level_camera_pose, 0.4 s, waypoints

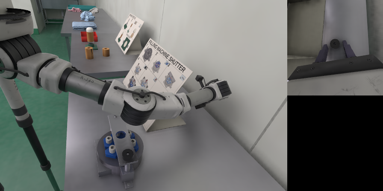R 245 478 666, -35 74 57, 85 0 52, 48. Base. Camera 503, 5 56 83, 100 -8 0
R561620416465574557585500552048 B500500500

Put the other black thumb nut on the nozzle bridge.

R561620417465574557585500552008
